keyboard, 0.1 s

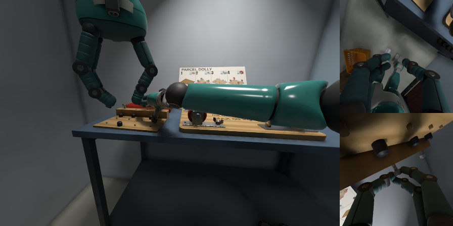R -97 93 512, -51 26 82, -83 -39 -40, 0, tips 0 -10 144, 12 16 147, -12 -3 142. L -79 21 192, 0 100 1, 94 0 35, 24, tips 0 21 146, 12 -20 146, -12 -20 146. Base. Camera 158, 0 25 97, 100 0 0

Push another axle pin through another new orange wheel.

R> a1 r13 w1
